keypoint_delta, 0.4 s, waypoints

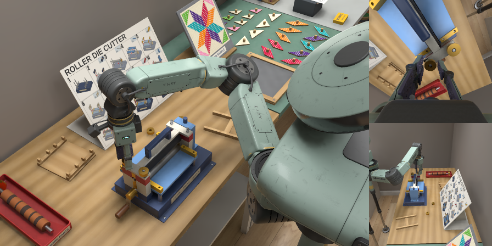R -152 841 755, 0 100 0, 31 0 -95, 33. Base. Camera 1022, 0 68 73, 100 -1 0

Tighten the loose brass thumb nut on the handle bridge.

R500500500465499464534499536 B500500500
